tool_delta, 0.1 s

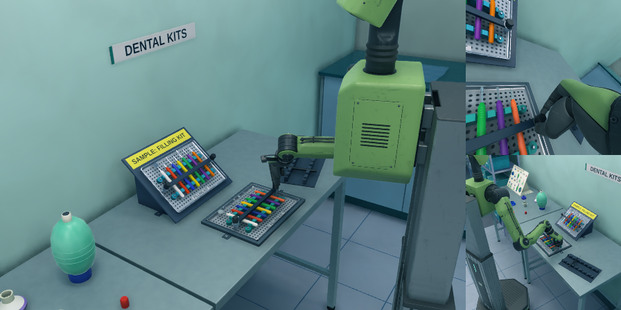R 123 860 1462, 0 100 -1, -16 1 99, 8, tips 15 30 124, 15 63 125, 6 44 72, -10 40 64. Base. Camera 917, -2 45 89, 100 4 0

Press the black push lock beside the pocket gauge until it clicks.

R500500496500500501498t500501499i500498499m500500500r500500500
